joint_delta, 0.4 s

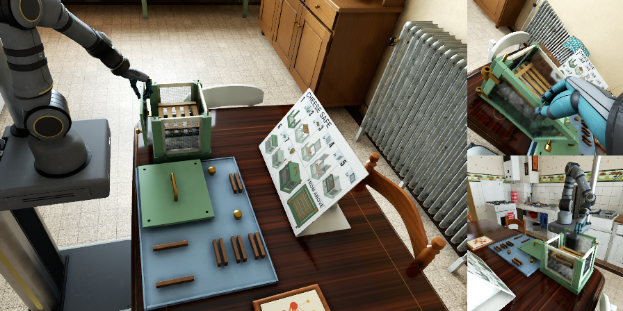R joints -12 -3 50 137 -51 41 103, 292 241 216, 0 -2 -100, 100 -7 0, 4, tips 13 32 105, 18 49 105, 4 49 105. Torso joints 576. Base. Camera 311 -773 889, 23 69 -69, 97 -24 8

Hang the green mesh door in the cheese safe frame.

R507508493498489491495496t500510497i500494498m500495498 B500500500
